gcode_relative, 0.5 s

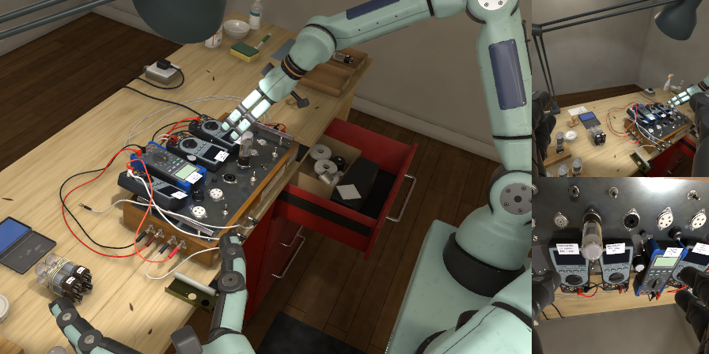R 686 -222 241, 45 16 -88, 0 98 18, 136, tips 0 -81 177, 15 78 178, -15 78 179. L 460 515 546, 77 -62 -13, -58 -78 24, 152, tips 0 92 177, 15 -91 178, -15 -91 178. Camera 257 818 1017, 24 -72 -65, -89 -43 14

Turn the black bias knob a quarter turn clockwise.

T1 G91 G1 X26.0 Y42.8 Z8.9 A9.3 B4.9 C-26.7 S152.3
T1 M100 (thumb) 0.0 -7.9 0.0
T1 M100 (index) 0.0 7.5 -0.1
T1 M100 (middle) 0.0 7.9 -0.5
T2 G91 G1 X0.0 Y-0.1 Z0.0
